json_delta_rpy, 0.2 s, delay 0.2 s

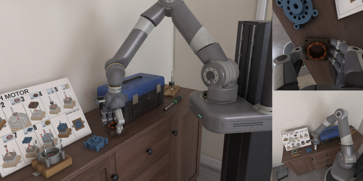R 513 -118 42, 7 2 -100, 39 -92 0, 75, tips 0 -52 176, 30 46 178, 0 46 178, -30 46 178. Base. Camera 473 915 555, -7 -95 -31, -100 8 -3

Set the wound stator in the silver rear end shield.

{"arm": {"position": {"x": 0.5, "y": 0.5, "z": 14.6}, "grip": 0.40}}
